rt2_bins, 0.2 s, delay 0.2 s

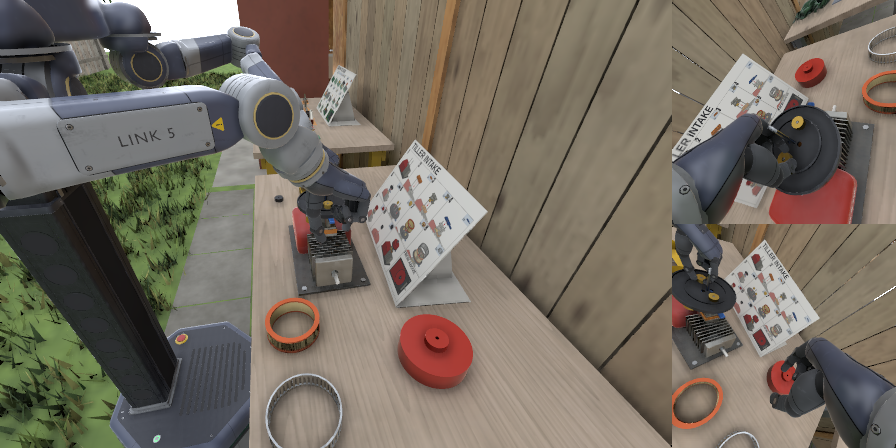R 463 -291 321, 0 0 -100, 90 43 0, 22, tips 14 21 125, 16 72 125, 7 43 74, -10 41 66, -22 39 60. L 496 40 220, 0 -1 -100, -74 67 0, 3, tips 19 -35 123, 16 -61 124, 7 -45 63, -10 -43 56, -22 -42 51. Base. Camera 380 -688 606, 18 81 -56, 98 -20 1

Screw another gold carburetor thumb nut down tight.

0 128 128 128 128 128 128 196 128 128 128 128 128 128 128 128 128 128 128 128 128 128 128 128 127 128 127 128 128 255 128 128 128 128 127 128 128 128 128 128 128 128 128 128 128 128 128 128
